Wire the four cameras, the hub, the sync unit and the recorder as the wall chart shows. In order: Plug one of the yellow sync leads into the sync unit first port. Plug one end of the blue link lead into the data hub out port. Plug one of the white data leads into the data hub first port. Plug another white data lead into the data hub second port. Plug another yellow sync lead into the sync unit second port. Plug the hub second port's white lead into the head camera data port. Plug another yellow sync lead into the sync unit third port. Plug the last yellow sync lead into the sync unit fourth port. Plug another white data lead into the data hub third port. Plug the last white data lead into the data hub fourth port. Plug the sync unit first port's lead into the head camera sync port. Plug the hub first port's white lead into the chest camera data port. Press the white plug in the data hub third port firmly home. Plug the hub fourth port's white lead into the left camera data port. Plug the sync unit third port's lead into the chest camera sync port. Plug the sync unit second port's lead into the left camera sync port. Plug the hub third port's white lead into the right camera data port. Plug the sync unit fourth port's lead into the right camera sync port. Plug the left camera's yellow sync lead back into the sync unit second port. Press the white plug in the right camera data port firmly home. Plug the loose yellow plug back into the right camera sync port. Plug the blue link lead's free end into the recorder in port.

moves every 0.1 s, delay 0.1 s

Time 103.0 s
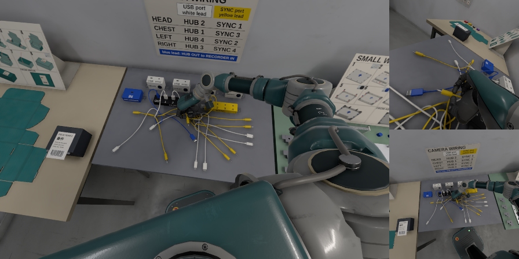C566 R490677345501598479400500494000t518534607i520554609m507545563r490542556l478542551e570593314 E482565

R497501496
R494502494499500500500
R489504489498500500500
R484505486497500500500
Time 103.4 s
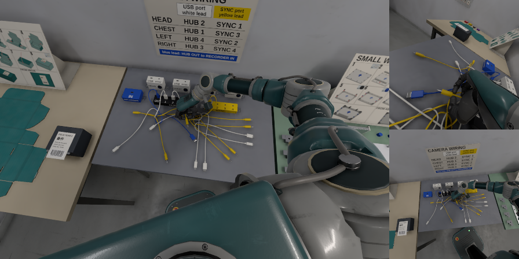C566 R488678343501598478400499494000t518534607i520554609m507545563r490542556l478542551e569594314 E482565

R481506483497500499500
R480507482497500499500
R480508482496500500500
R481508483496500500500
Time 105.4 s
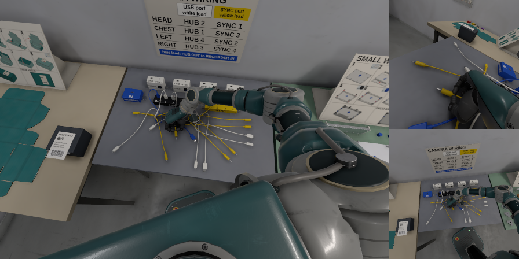C566 R476687332501596470400500494000t517537606i519552608m507545563r490543556l478542551e559601313 E482565

Rt501501499i500502498m500498504r500498503
R499497499t501496500i499509499m500499506r500499505l501497505
R500496499t500494501i498510500m500498508r500498507l501498508
R500497497497499500500t500493502i499510501m499500506r500499506
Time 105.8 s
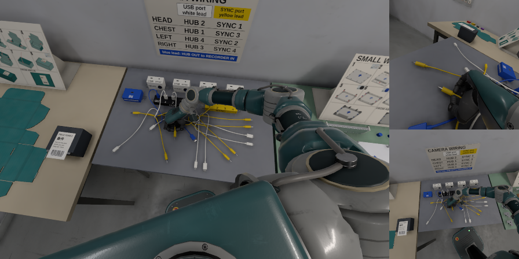C566 R476686332501596470400500494003t518534606i518559607m507543569r490542561l478539555e559601313 E482565

R501499495493498499500t500496500i500504500m499500505r500499504
R501500493490497499500t500499499i500501500r500500502
R502501493490497499500
R501502494492498499500r500500501
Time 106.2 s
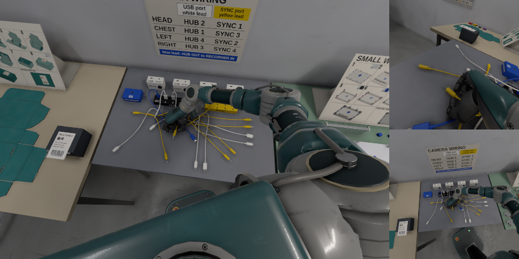C566 R477686330503592461400500491009t518530606i518564608m506543574r490541565l478539559e557602314 E482565

R500503496
R500502498
hold
hold
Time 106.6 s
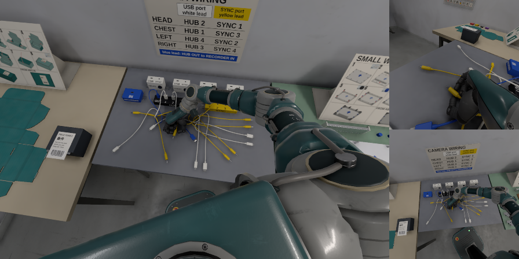C566 R477687329504590456400500490008t518531606i518564608m506543574r490541566l478539559e554603313 E482565

Rt500504501i500495500
hold
Rt500504500i501495500
Ri501495500
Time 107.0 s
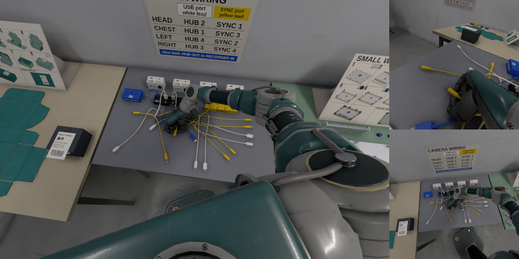C566 R477687329504590456400500490004t518533607i518560608m506543574r490541566l478539559e554603313 E482565

Rt500500499i501497499
Rt500503498i501494497m500500498r500500498l501500498
Rt500508496i501492495m500500497r500500497
Rt500506498i500494497l501500497
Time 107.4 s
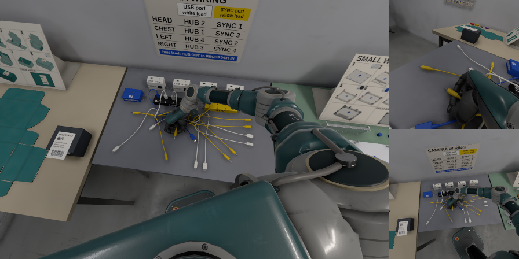C566 R477687329504590456400500490002t518533606i519558608m506543573r490541565l479539558e554603313 E482565

Rt500503499i500497499m500500497r500500497
Rm500500497r500500497l500500498
Rm500500497l500500498
Ri501496498m500500497r500500497l500500498
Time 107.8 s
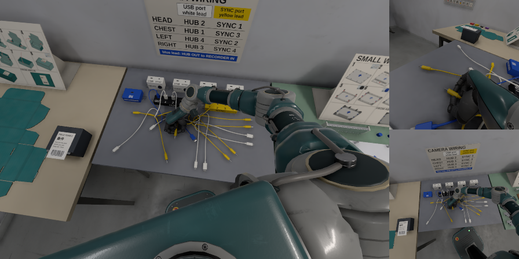C566 R477687329504590456400500490002t518534606i518557608m506543569r490541562l479539556e554603313 E482565

hold
Rt500504499m500501498r500501498l500501499
hold
hold
hold
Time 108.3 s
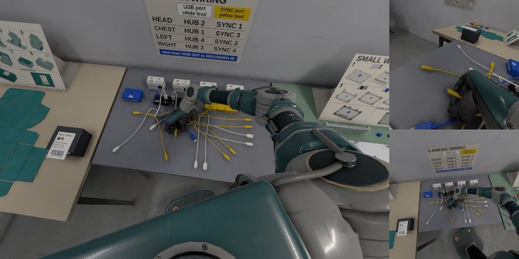C566 R477687329504590456400500490002t518534606i519557608m506544566r490541559l479540554e554603313 E482565

Rt500503499l500501499
Rt500501499i500499499m500499502r500500501l500500501
Rt500498501i499503500m500500506r500498503l500500503
Rt500496502i499506500m500499508r500499507l500499503
hold
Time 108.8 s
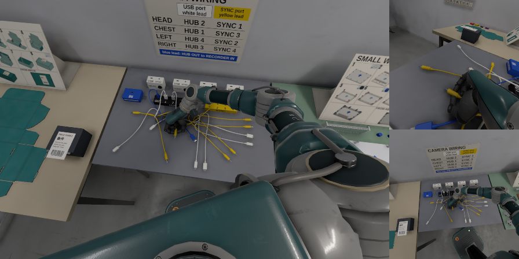C566 R477687329504590456400500490003t518534606i518559608m506544568r490541560l478540554e554603313 E482565

Rt500497501m500500502l500500502
R500499498t500497500m500500501l500500502
R500498498
R500497499501502500500m500500501l500500501
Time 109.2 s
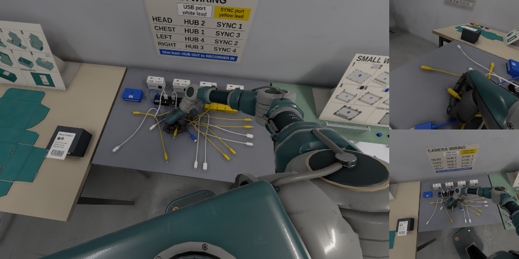C566 R477687329504590456400500490008t518531607i518564608m506543573r490540566l478540557e554603313 E482565

R500497501503508500500t500500499l500500501
R501497502505514500500t500501500
R502498502507517500500l501499501
R501498501506515500500e521494497
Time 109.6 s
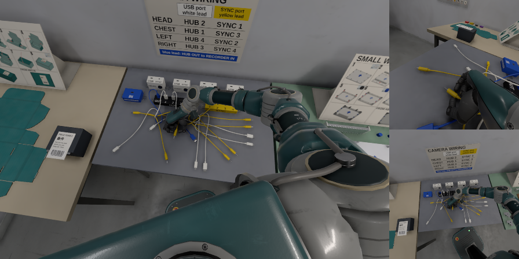C566 R477686330499592460400500504009t518530606i518564608m506543574r490540566l478540559e562602312 E482565

R500500500503509500500
R499502500
hold
hold
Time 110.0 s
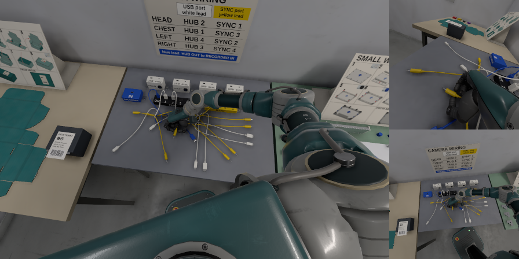C566 R477686331495593465401500515008t518530607i518564608m506543574r490540566l479539559e564601312 E482565

Rt500501500i500499500
Rt500505500i501495500
hold
Ri501495500
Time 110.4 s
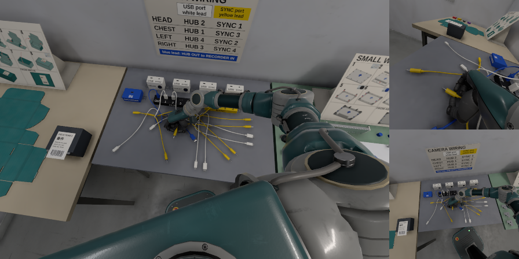C566 R477686331495593465401500515007t518531607i518563608m506543574r490540566l479539559e565601312 E482565

Ri500495500
Rt500499499i500498499
Rt500502497i500495497m500500498r500500498l500500499
Rt500506496i501493495m500500497r500500497l500500497
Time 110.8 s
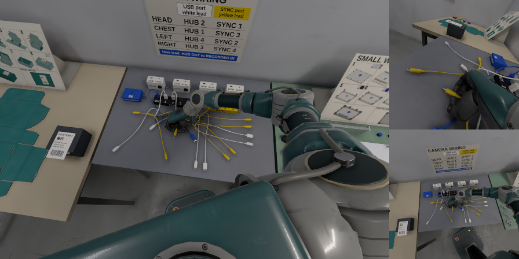C566 R477686331495593464401500515002t518533607i518558608m506543574r490540566l479539559e565601312 E482565

Rt501508496i502492496m500500497l501500497
Rm500500497r500500497
Rm500500497r500500497l501501498
Rm500500497l500500498
